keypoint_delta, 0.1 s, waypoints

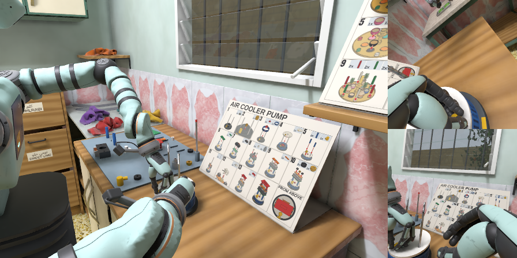R -47 301 454, -24 66 71, 70 -39 60, 12, tips 13 27 104, 18 52 106, 4 52 105. L -101 399 628, -8 100 -1, -86 -7 50, 4, tips 13 -28 105, 17 -41 104, 3 -48 103. Base. Camera 464, 0 32 95, 100 1 0

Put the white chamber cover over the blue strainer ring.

R501500501501497502495501497t500500500i500499500m500500500 L491487495513502511521501506t500503500i501497500m500497500 B500500499
